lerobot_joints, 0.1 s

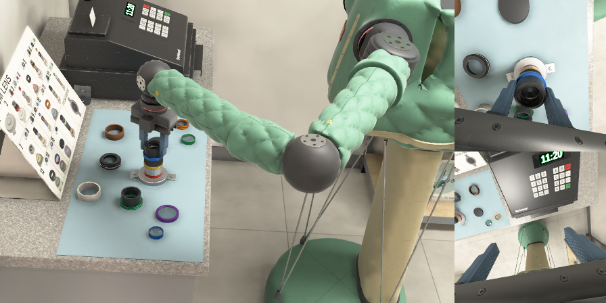R joints 125 38 -93 107 -58 99 -109, 637 -88 470, 0 0 -100, 0 -100 0, 110. L joints 101 68 -105 119 91 -84 -65, 661 382 96, 0 0 -100, -91 41 0, 46. Torso joints 729. Camera 501 1866 1214, -2 -80 -60, -100 -4 8
{"right_j1.pos": 125.3, "right_j2.pos": 37.9, "right_j3.pos": -93.0, "right_j4.pos": 107.4, "right_j5.pos": -58.0, "right_j6.pos": 99.1, "right_j7.pos": -108.6, "right_grip.pos": 100, "left_j1.pos": 101.0, "left_j2.pos": 68.5, "left_j3.pos": -104.7, "left_j4.pos": 118.7, "left_j5.pos": 90.7, "left_j6.pos": -83.9, "left_j7.pos": -64.7, "left_grip.pos": 41, "t1.pos": 728.5}

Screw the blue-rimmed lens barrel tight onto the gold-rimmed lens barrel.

{"right_j1.pos": 125.3, "right_j2.pos": 37.9, "right_j3.pos": -93.0, "right_j4.pos": 107.4, "right_j5.pos": -58.0, "right_j6.pos": 99.2, "right_j7.pos": -108.6, "right_grip.pos": 100, "left_j1.pos": 100.4, "left_j2.pos": 68.6, "left_j3.pos": -103.9, "left_j4.pos": 118.9, "left_j5.pos": 90.7, "left_j6.pos": -84.1, "left_j7.pos": -92.1, "left_grip.pos": 37, "t1.pos": 728.2}
